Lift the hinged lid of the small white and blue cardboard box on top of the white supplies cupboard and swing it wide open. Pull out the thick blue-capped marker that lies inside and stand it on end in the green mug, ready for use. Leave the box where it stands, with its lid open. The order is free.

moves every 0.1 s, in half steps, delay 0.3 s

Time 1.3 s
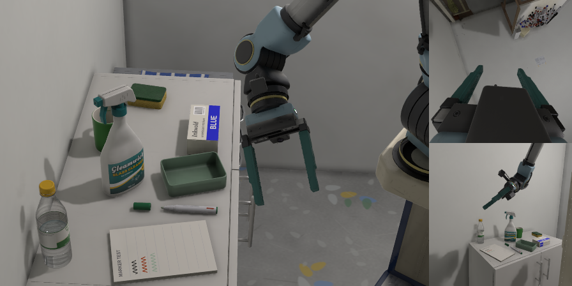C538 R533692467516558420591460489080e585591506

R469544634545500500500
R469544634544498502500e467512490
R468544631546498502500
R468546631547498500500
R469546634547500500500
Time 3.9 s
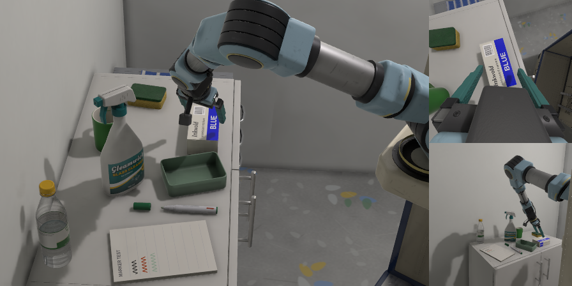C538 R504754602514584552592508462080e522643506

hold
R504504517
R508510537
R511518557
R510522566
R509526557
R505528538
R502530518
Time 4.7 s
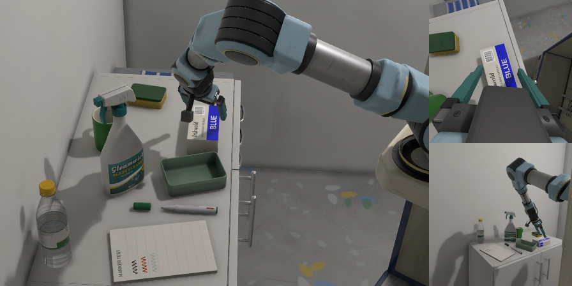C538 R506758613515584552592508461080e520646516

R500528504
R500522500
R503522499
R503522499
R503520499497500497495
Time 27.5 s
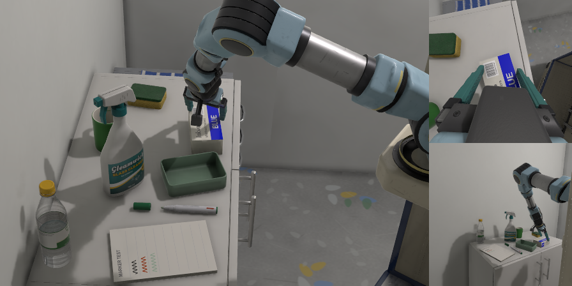C538 R505765619506583556596511473075e519648523

R511512498496502477500
R510510497496502475500
R511506498497500473500
R510504497498500471500e487536495
R505502498497502473500
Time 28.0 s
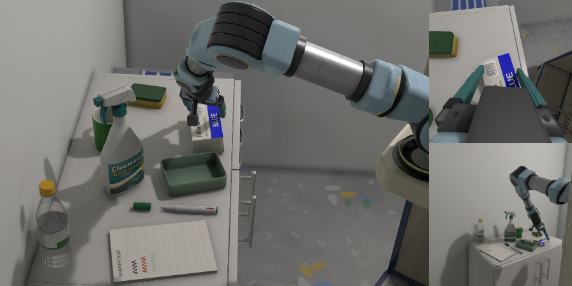C538 R505764619516581556596500473075e517654518

R505500498498502478500
R504500500499500480500
R504500500499500485500
R504500500499500491505
hold
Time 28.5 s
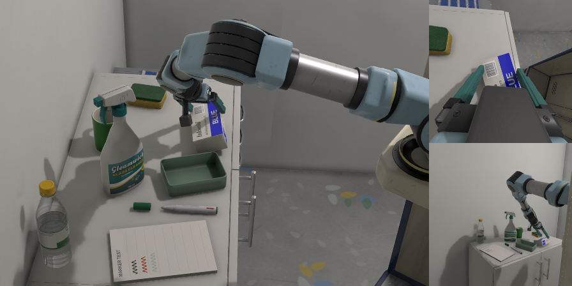C538 R505762619531576556594482472075e515661516

R504504500499502497505
hold
hold
hold
R503506499498500506500
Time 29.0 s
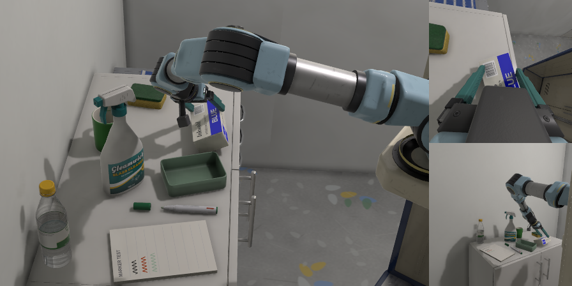C538 R505761619536575556593477472071e514662516

R501506498498500512500
R501510498498500516500
R501512498497500520500
R503514499496500522500
R504514500496500522500
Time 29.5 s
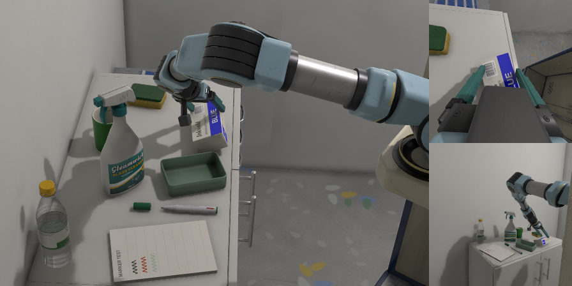C538 R505762619530577556595484472070e515659517

R503516499497500520500
R503514499498500516500
R503514497497500514500
R501512496497498509500
R501506496496498505500
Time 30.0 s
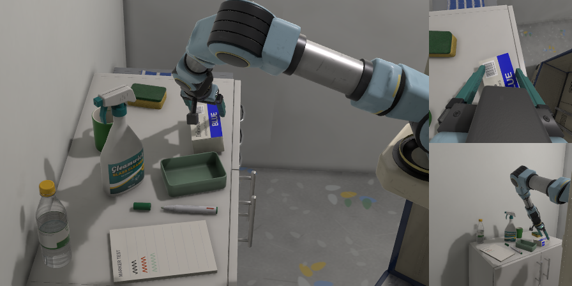C538 R505764619513582555596504472070e518650521

R501502496496500500510
R503498499498500499500
R504494500
R504482500
R504470495
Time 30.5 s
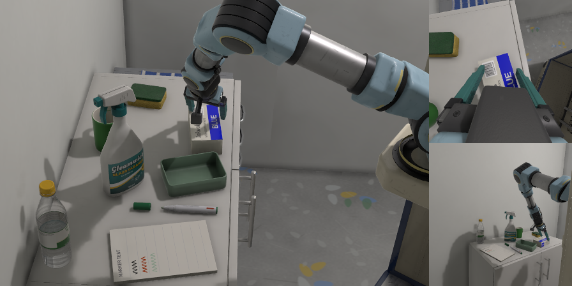C538 R505764619508584554596509473080e520647524

R503466475
R503468458
R502476460
R502484473
R499492485
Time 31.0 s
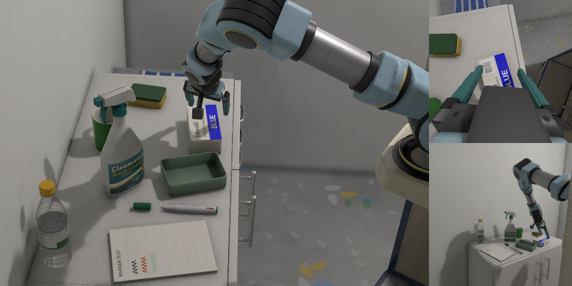C538 R506757613508584554596509473080e522641519

hold
hold
R502500501
hold
hold
hold
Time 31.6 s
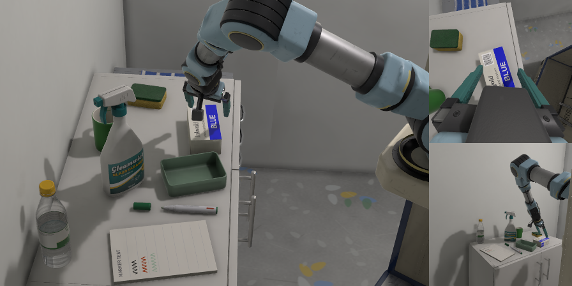C538 R506756610508584554596509473080e523639515

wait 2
R501504515
R498512529500498500500
R494520538
R494524540500498500500
R496528528
R498530512
R499526504
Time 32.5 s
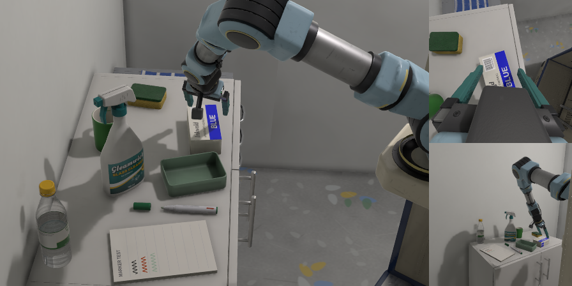C538 R505759616508584554596508473080e521644522

R501520503
R503520499
R503524499
R505524498
R505524498496500494495
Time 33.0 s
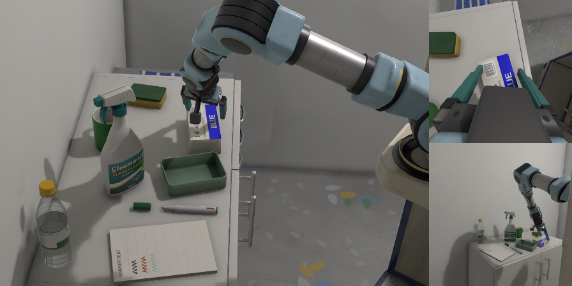C538 R504765619506583555596510474080e520648525

hold
hold
R510524497495500492495
hold
R510524497495500492495
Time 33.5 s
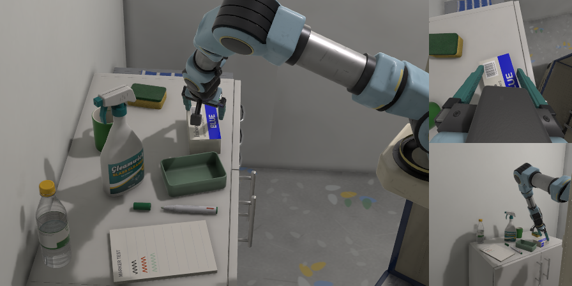C538 R503765620504583556596513474075e520648525

hold
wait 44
R510522495494500487500
R512522496495500485500
R512520496496500483500
R514518497494500481500
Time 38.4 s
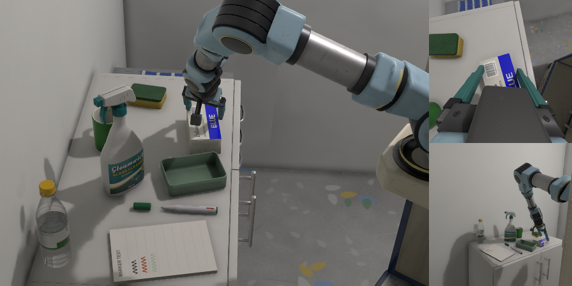C538 R503765620504583556596513474074e520648525

R517518496494500476500
R515518495495502474500
R512516496495502474500
R514514497495502473500
R512510496496502471500
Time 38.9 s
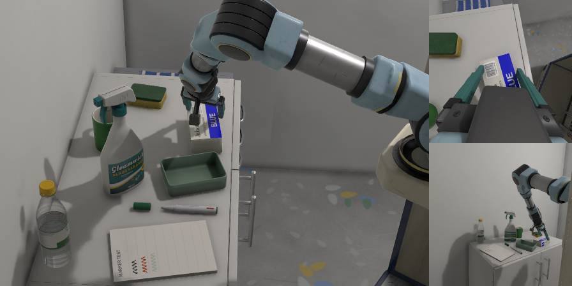C538 R504764620510582557597506475074e518651521

R508508496498502471500
R507506498497500473500
R507504498496500475500
R507502498497502480500
R507502498499502485500
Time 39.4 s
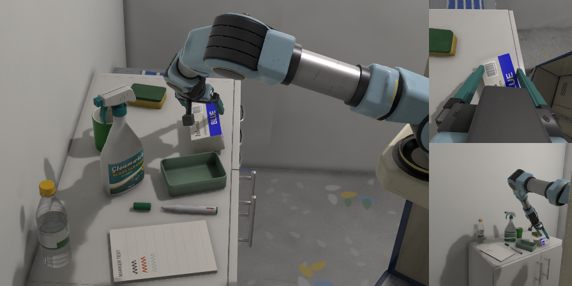C538 R504763619524578557596489474074e515659517

hold
R504504500500500496505
hold
hold
R504506500498500499505
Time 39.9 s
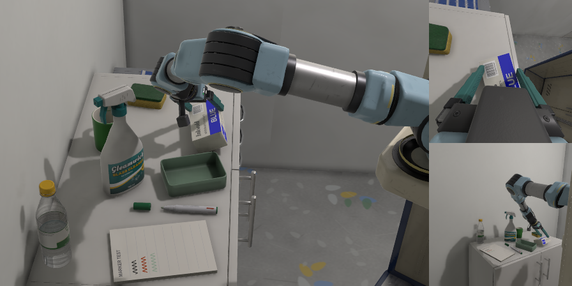C538 R504762619534575557594478474073e514663516

hold
hold
hold
R501506498497500503500
R498508499497500509500
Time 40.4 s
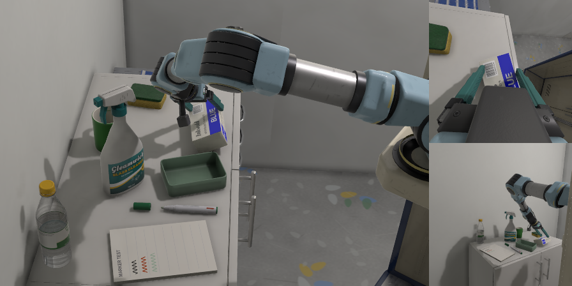C538 R504762619533575557594478474071e514662516

R500512500496500516500
R503514499497500520500
R503514497496500522500
R503516497496500522500
R503518499497500520500
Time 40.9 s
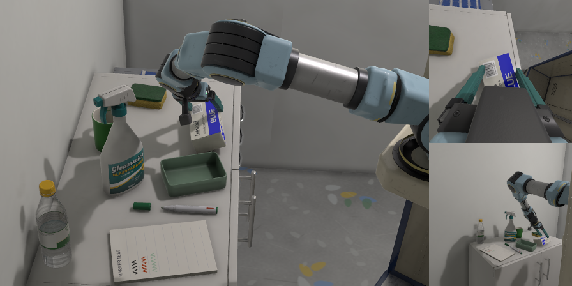C538 R504762620525579556596488474071e516657518

R503516499496500516500
R501516496496500511500
R501514496497500509500
R503508497496500505500
R503504497496500500510
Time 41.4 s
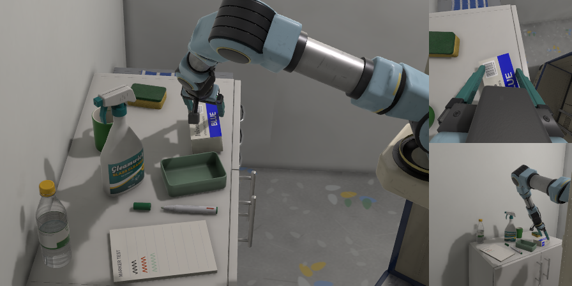C538 R504764620509583555596506474071e519649523

R503500497
R505496498
R504490495499502497500
R503484493501504496500
R502482490501504496500
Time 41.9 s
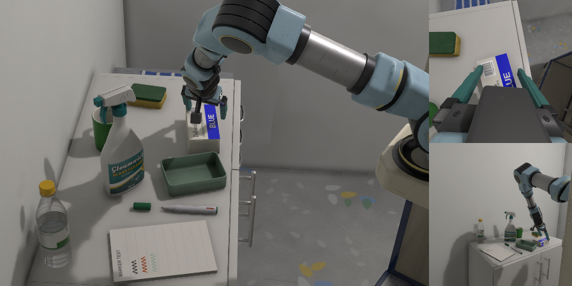C538 R505764619507584554596509474080e520647525

R502484490501504496500
R502488494
hold
hold
R502500501
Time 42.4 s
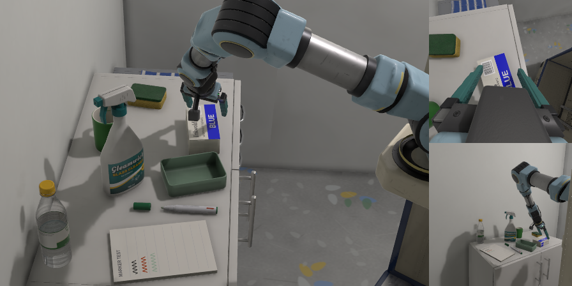C538 R505760617511583555595507471080e520647520

R501502503
R497510509
R494516515
R496520511
R499522504
R500520500
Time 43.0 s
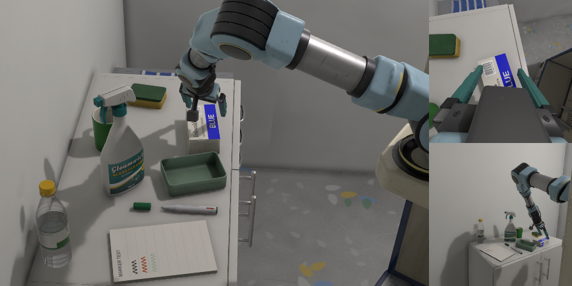C538 R504763619511583555595506471080e519649522

R501524498498502499496
R501526498
R503524497496500494500
hold
hold
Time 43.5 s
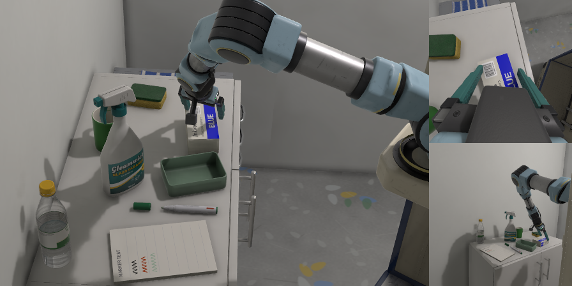C538 R503765620509583556595510470079e518651522

R508524496495500492496
R508524496
R508524496493500491496
hold
R510524497495500492496
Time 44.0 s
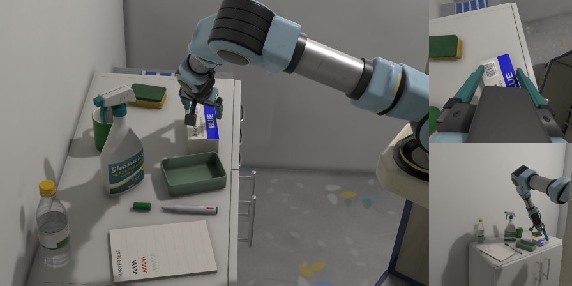C538 R503765620508582557595511470074e518651522

hold
hold
hold
hold
hold
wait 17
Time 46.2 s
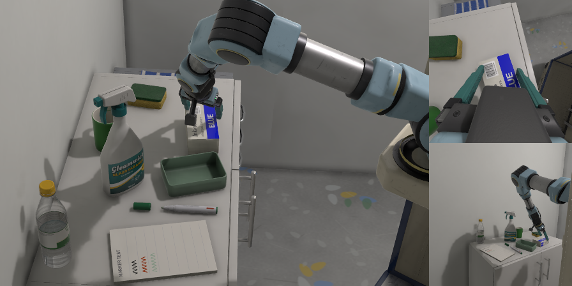C538 R503765620508582556595511470074e518651522

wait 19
R510522495493500489500
R510522495495500485500
R512520496494500483500
R512518496494500481500
R514518497495500479500
R514518497496500477500
R514516497495500474500
R512514496495502473500
